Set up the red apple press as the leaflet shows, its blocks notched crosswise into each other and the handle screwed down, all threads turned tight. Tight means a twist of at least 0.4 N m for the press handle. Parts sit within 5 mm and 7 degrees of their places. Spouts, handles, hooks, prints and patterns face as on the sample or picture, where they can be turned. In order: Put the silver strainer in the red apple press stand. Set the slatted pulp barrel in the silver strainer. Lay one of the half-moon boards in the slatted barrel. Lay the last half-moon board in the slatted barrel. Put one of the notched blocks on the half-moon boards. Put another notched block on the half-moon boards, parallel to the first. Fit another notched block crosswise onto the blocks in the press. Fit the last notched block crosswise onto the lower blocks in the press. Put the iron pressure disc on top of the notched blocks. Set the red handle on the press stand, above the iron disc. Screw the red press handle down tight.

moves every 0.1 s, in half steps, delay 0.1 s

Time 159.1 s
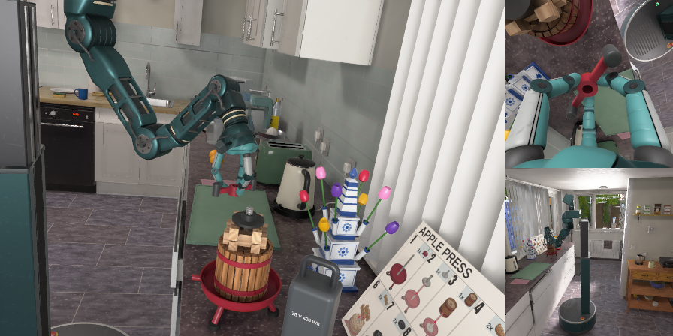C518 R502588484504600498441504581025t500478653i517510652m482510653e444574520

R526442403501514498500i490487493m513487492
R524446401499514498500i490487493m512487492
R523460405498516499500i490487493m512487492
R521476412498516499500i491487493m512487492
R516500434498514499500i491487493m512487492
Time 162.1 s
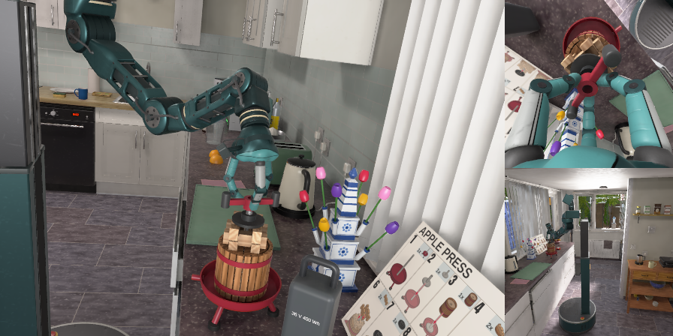C518 R510583453504600498473503596025t500478653i517510652m482510652e453554504

R500500500500514500500i492488495m510485493
Ri492488495m510485493
Ri492488494m510485493
Ri492488494m510485493
Ri492488494m510485493
Rt500509497i496494498m506493497
Rt500501500i500500501m501500500
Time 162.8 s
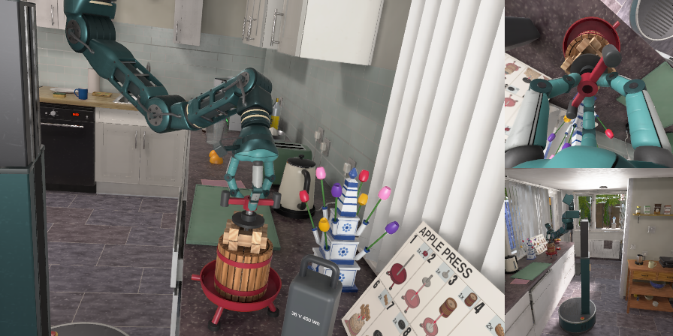C518 R510583453504600497481503598027t500476654i518511653m482511653e454553505

Rt500499500i501500500m499500500
Rt500499500i501501500m499501500
Rt500499499i502501499m498501499
Rt500498499i503502500m497502500
Rt500493499i509505500m492505500
Ri510506500m491505500
Rt500497500i505503501
Rm498501500
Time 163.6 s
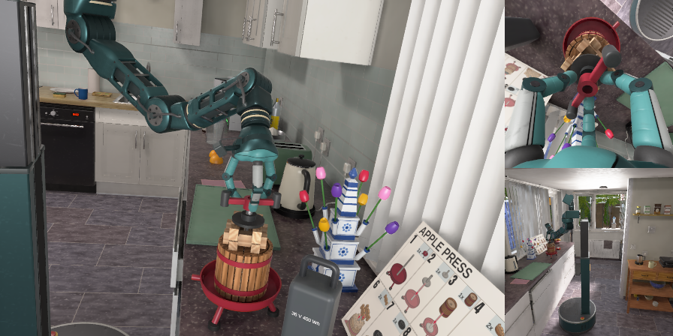C518 R510583453504600497481503598046t500469653i528516652m473516652e454553505

Ri499499500m501500500
hold
hold
R499478502
R499454502t500497499i502501500m498501500
R504440501497502495500t500492499i507504500m493504500
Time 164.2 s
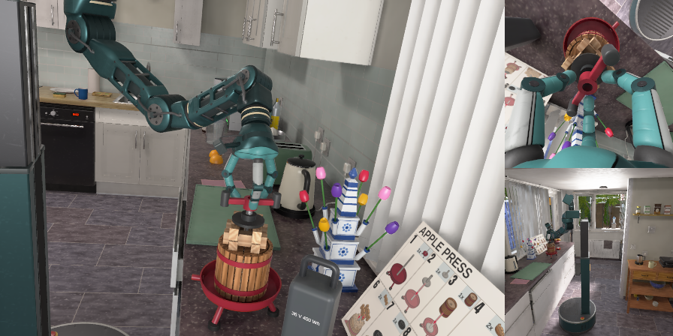C518 R510577453505600497482504598047t500468652i527516652m472516652e455551504

R510442501494504486500t500487500i512507500m489507500
R525452501491504476500t500484500i515508500m486508500
R538460499487502469500t500483500i516509500m485509500
R548462500486502464500t500483500i516509500m484509500
R554462502486502462500t500483500i516509500m484509500
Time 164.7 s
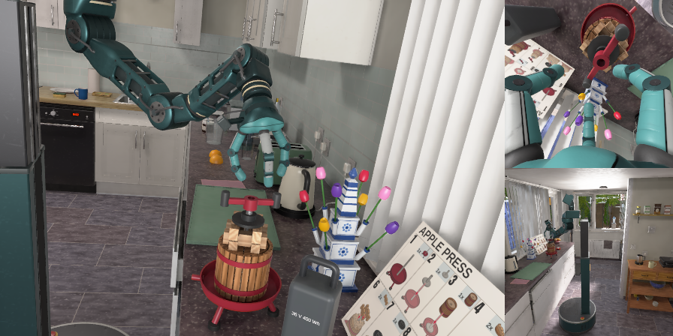C518 R518566453526596488486516598092t500445653i547527653m453527653e455552505

R554462502486502462500t500483500i516509500m484509500
R550466501486502462500t500482500i516509500m484509500
R542472500486502464500t500482500i515509500m484509500
R535476500487502467500t500490500i511506499
R523484501491502474500t500493499
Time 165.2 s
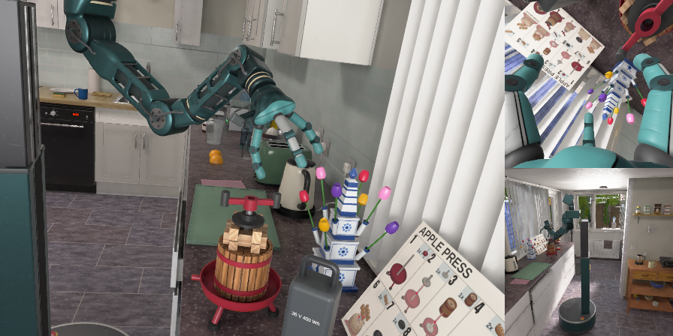C518 R531558453554581477496530595148t500418653i571541653m428541653e454557509

R513490500494500479500t500497500i502501500
Rt500499500
R500500500
hold
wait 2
Rm499500500
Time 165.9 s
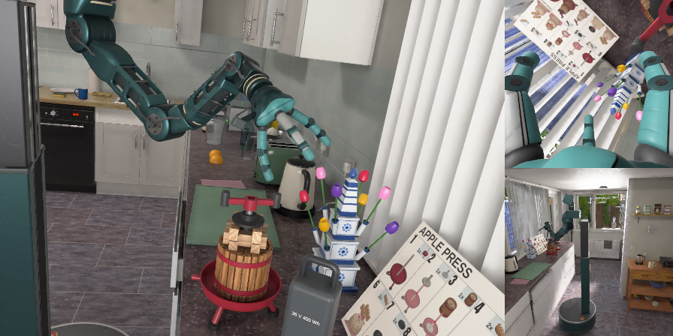C518 R533556453561575475498533594148t500416653i573542653m427542653e452560510

Rt500496498i503502498m496502498
Rt500487492i510506493m489506493
Rt500480487i517510488m483510488
Rt500481486i518510487m482510487
Rt500488490m488507490
hold
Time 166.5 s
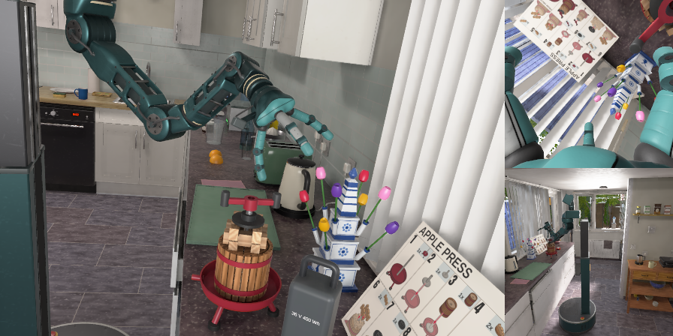C518 R533556453561575475498533594148t500393637i592553639m408553640e452560510

hold
hold
R500514500499502498500
R502530501
R502544501
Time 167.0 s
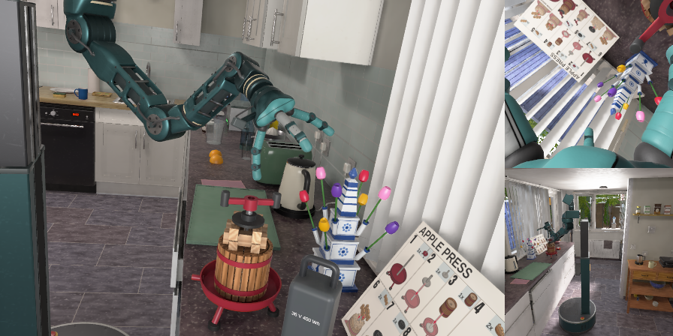C518 R533559453562574474499534594148t500391635i594554638m407554638e451562511

R505544497
R510540495
R515532492
R510518495
hold
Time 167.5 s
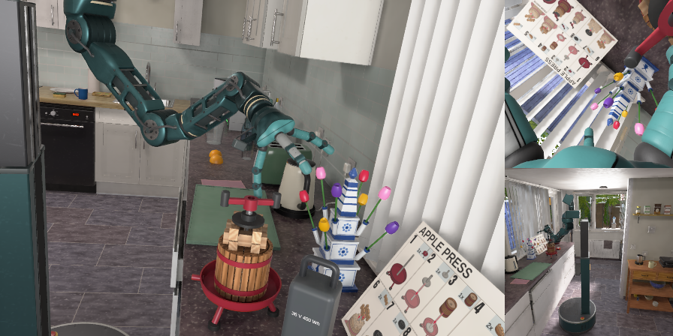C518 R536568452562574474499534594148t500391635i594554638m407554638e450564512

hold
hold
R510500486
R520502470
R516500455
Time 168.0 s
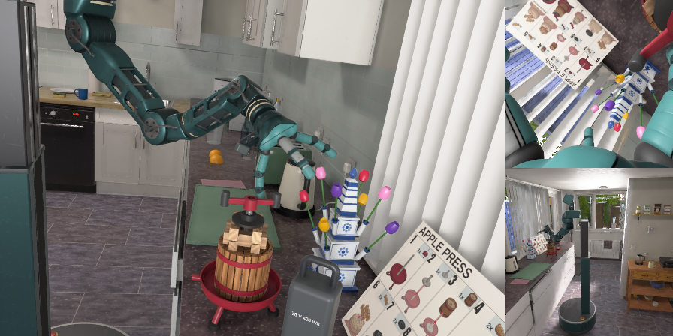C518 R538569448562574474499533594148t500391635i595555637m407554638e451561510

R504500447
R480500442
R458500447
R436502470
R429500499
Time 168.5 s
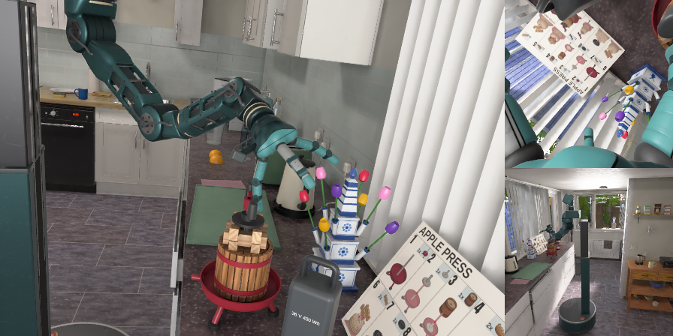C518 R531568437562574474500534594148t500391635i593553639m407554638e447561504

R439502534i502501498
R461502559i503502497
R495502572i504502496
R524502566
R552502547i504502497
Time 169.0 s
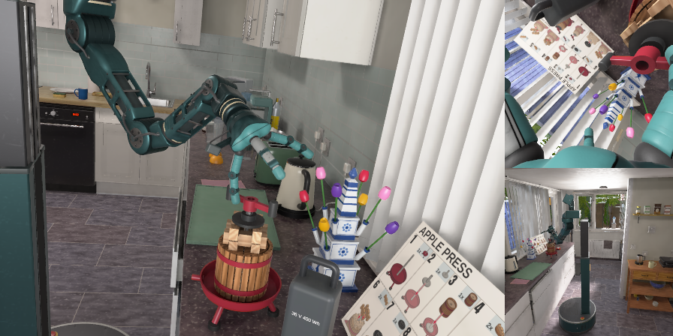C518 R524569449562574473500534594148t500391635i593554638m407554638e443570511

R567502521
R567498487
R554500460
R529500440
R500500431
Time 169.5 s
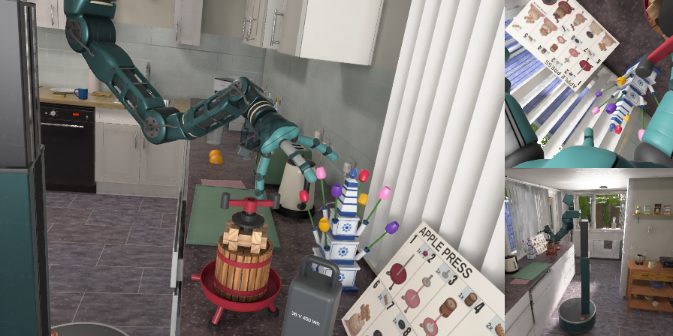C518 R538569446561575474499533594148t500391635i597556636m407554638e451560508

R467500438i499499500
R442500457
R428502488i500500499
R431502521
R453502552i504502497
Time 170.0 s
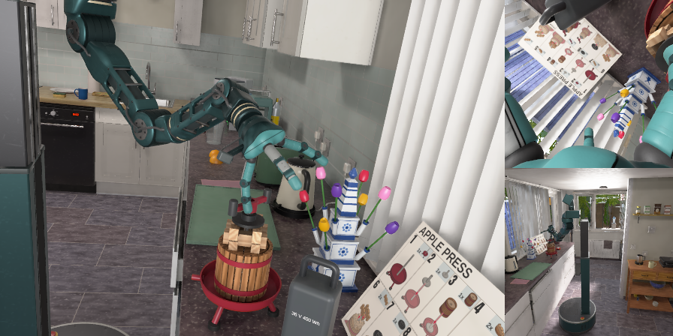C518 R525569438562574474500534594148t500391635i592553639m407554638e444566505

R481502569
R516502570i505503496
R544502555i504503497
R564502530i504502497
R569500500
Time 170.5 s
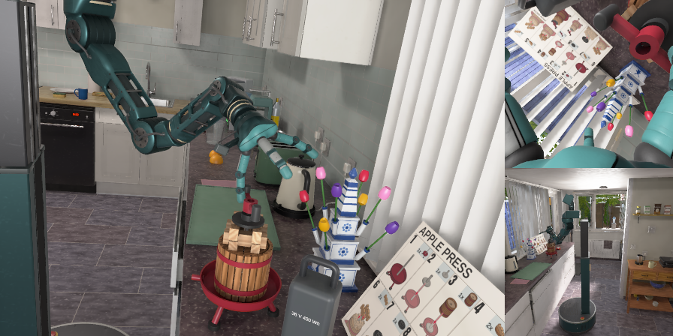C518 R530570452562574474499534594148t500392635i597556636m407554638e446568512

R558500468
R540500445
R508500431i499499500
R479500433i498499501
R448500451
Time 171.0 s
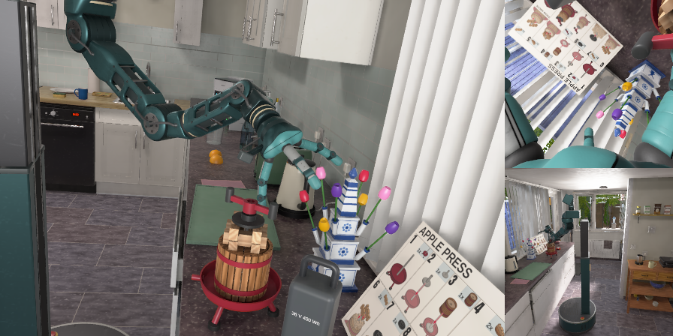C518 R536570439562574474500533594148t500391635i594554638m407554638e450559505

R431502479
R429504512
R443502541
R472502565
R505502573i503502498
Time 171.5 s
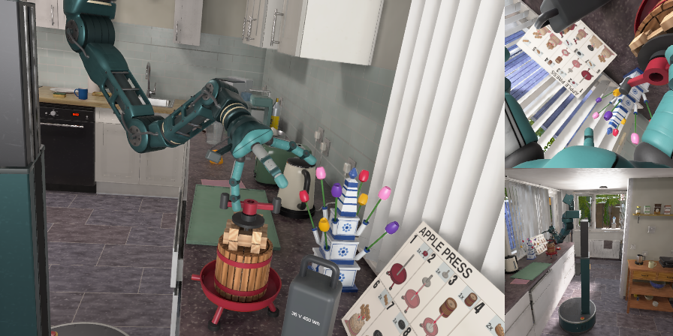C518 R522570444562574473500534594148t500391635i593554638m407554638e442570508

R536502561
R557500540i502501498
R567500508
R564500482
R547500462
